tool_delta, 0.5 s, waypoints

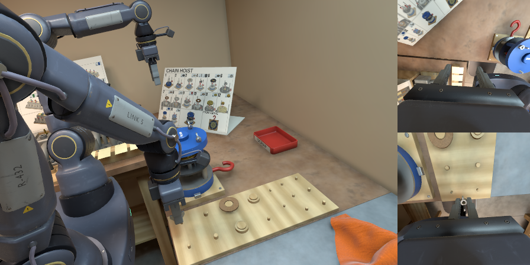R -124 443 448, 0 100 0, 28 1 -96, 15. L -191 211 892, 0 100 0, 29 0 -96, 62. Base. Camera 525, -7 45 89, 99 16 0

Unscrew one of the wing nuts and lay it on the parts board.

R500506555500500499486 L500500500 B500500500
